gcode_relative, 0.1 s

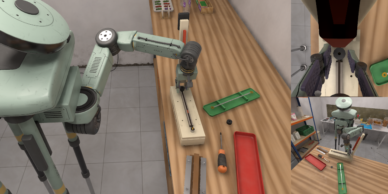R 647 258 99, -1 28 -96, 100 4 0, 33. Base. Camera 443 -657 889, 2 73 -68, 100 -4 -1

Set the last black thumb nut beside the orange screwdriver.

G91 G1 X0.0 Y0.0 Z0.0 A0.0 B0.0 C0.0 S15.5
